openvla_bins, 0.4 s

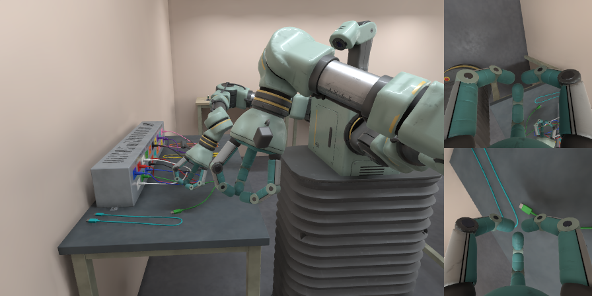R -128 126 919, -50 86 7, 79 42 45, 13, tips 0 -14 132, 12 7 133, -13 7 133. L 24 82 465, -34 93 14, -86 -24 -45, 12, tips 0 14 132, 12 -7 132, -12 -7 133. Base. Camera 487, -2 -95 -30

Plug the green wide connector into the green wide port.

129 159 136 128 117 123 24 128 128 128 128 128 128 128 128 128 128 128 128 128 128 128 23 128 128 128 128 128 128 128 128 128 128 128 128
